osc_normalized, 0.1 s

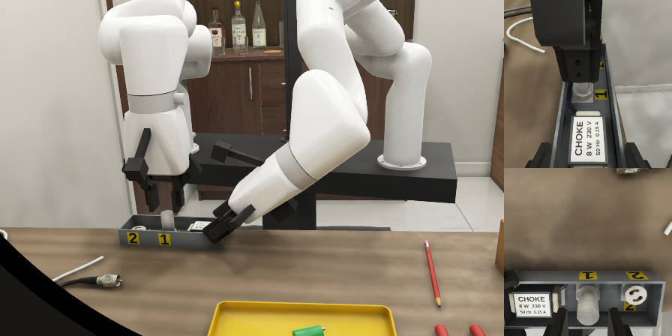R 691 -35 884, 0 0 -100, 13 -99 0, 34. L 672 56 838, 10 -78 -62, -99 -13 0, 60. Camera 1359 349 1203, -89 -30 -34, -30 95 -5

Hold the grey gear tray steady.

[0.002, 0.003, -0.038, 0.000, 0.000, 0.000, 0.23, 0.000, 0.000, 0.000, 0.000, 0.000, 0.000, 0.10]
